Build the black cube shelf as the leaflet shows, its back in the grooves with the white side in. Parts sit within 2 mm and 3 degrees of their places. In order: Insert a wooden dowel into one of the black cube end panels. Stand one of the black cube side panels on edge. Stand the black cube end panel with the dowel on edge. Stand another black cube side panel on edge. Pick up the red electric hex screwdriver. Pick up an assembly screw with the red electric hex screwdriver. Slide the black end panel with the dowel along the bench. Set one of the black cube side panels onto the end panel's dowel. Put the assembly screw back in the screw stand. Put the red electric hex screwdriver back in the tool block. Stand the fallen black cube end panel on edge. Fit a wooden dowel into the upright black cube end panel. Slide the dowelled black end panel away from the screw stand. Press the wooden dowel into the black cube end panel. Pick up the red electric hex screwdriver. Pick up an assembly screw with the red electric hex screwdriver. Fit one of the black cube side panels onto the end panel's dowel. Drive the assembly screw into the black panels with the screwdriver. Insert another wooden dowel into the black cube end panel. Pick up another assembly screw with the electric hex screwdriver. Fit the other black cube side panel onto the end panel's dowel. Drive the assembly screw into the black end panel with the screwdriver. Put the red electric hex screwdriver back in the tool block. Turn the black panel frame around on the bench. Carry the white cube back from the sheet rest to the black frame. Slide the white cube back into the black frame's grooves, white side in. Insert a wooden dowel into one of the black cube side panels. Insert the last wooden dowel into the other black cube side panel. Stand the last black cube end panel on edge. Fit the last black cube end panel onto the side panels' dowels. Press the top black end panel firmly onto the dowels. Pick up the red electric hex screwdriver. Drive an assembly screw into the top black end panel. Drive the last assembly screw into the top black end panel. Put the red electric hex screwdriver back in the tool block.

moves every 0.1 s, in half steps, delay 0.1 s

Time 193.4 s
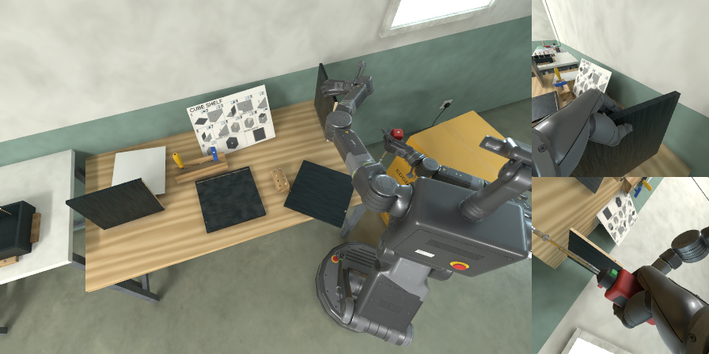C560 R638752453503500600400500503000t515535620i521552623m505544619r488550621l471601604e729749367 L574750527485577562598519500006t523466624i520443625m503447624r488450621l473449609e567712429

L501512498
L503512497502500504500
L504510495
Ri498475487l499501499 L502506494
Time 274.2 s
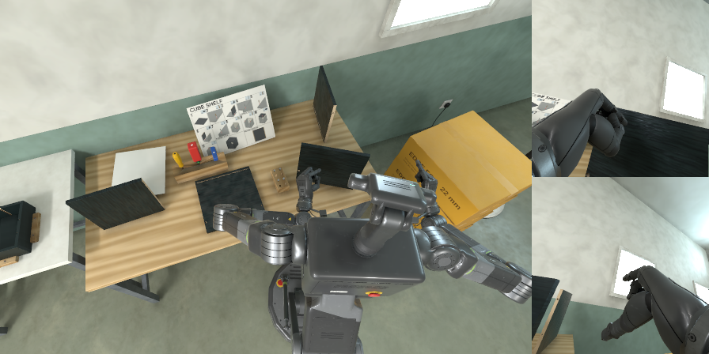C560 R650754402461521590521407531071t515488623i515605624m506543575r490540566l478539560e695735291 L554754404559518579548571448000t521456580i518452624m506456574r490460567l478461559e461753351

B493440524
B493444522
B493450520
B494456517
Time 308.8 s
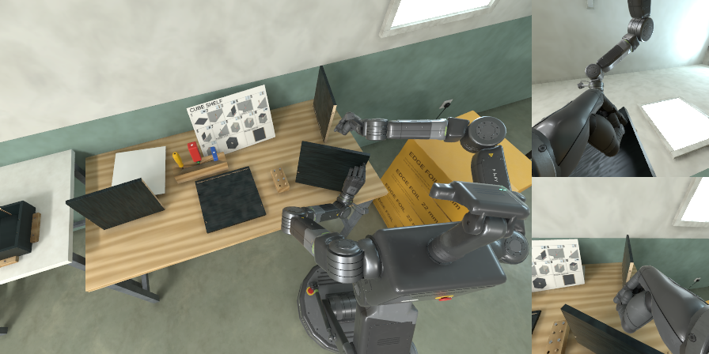C560 R571731439452587511517496598000t521544580i517546624m506544574r490540567l478538560e664674386 L602761416534477591495596526000t521456580i517452625m506456574r490460567l478461559e524757350

R508516452481500482500 Li499504499
R505510468487498487500
R503504484 Li499503499
Li499501499
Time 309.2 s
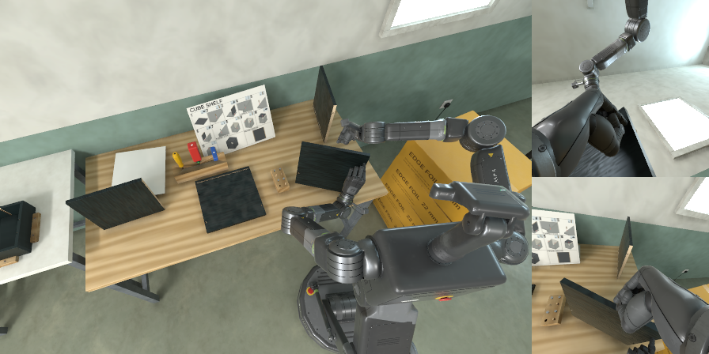C560 R573735429464593500517507598000t521544580i517546624m506544574r490540567l478538560e661672385 L602761416534477591495596526000t521456580i517453624m506456574r490460567l478461559e524757350

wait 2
R500498497
Rt500500501i499504501
Rt500500512i498517504m499501509r500499503 Li498500500
Rt497486535i497536504m498512532r499499521l501498512
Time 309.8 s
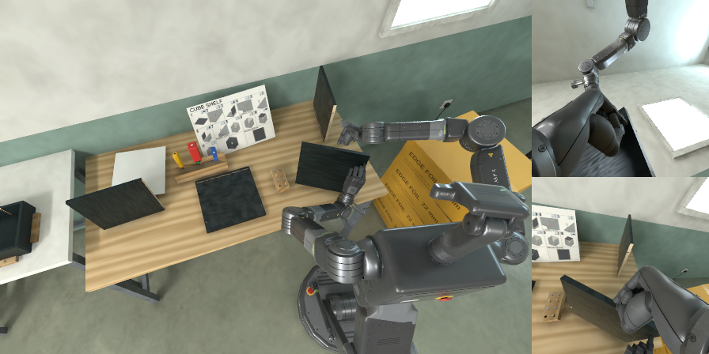C560 R573735428465594499516507598000t521544580i517547624m506544574r490540567l478538560e661672385 L603761416533477591496596526000t521456580i518454624m506456574r490460567l478461559e524757350

Rt495458542i501547501m498541547r498523548l499508536 Li498499500
Rt495448527i503538498m498553537r497559549l495540546
Rt498462508i503525496m500544516r499560529l493565527
Rt499481498i504514496m500526502l497550506 Li498499500
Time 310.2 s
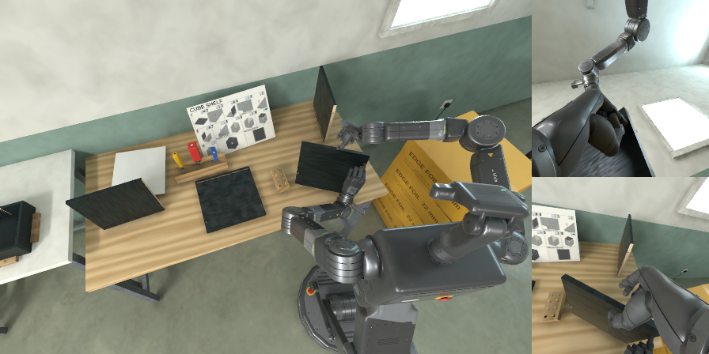C560 R573735428465594499516507598063t516508625i517592628m504580623r488563617l476549599e661672385 L602761416534477591495596526000t521456580i517453624m506456574r490460567l478461559e524757350

Rt500492498i503507498m500512500r500518498l499527493
Rl500510496 Li498498500
Rt500498500
hold
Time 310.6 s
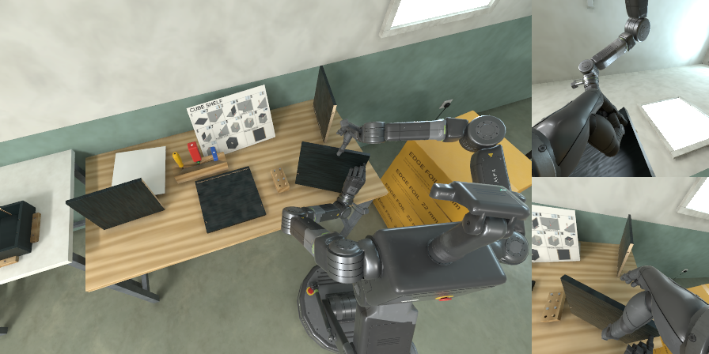C560 R573735428465594499516507598096t515489623i521604625m504606625r488606622l472603603e661672385 L602761416533477591495596526000t521456580i517453624m506456574r490460567l478461559e524757350

Li498497501
hold
Li497497501
hold
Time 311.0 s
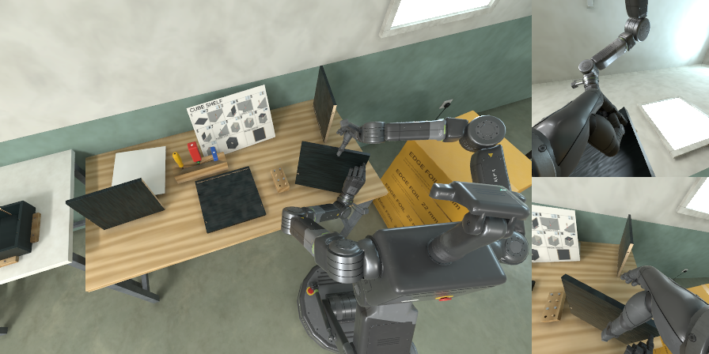C560 R573735428465594499516507598096t515488623i521606624m504606625r488607621l472603603e661672385 L602761416533477591495596526000t521456580i517452625m506456574r490460567l478461559e524758350

Li498499500
hold
Li498499500
hold
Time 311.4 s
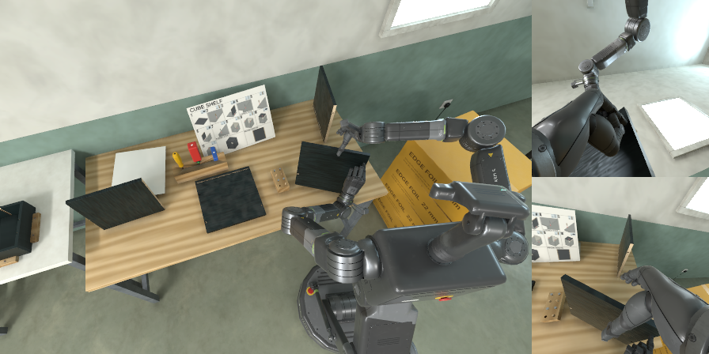C560 R573735428465594499516507598096t515488623i521606624m504606625r488607621l472603603e661672385 L602761416533477591496596526000t521456580i517452624m506456574r490460567l478461559e524758350

Rt500504501i500496501m500496500r500495500l500496502
Rt500510501i500490501m500490500r500490500l500492504
Rt500511501i500487501m500488500r500488500l500489505 Li498497500
Rt500513500i500489500m500488500r500488500l500488503
Rt500512500i500489500m500488500r500488500l500488502 Li497496501
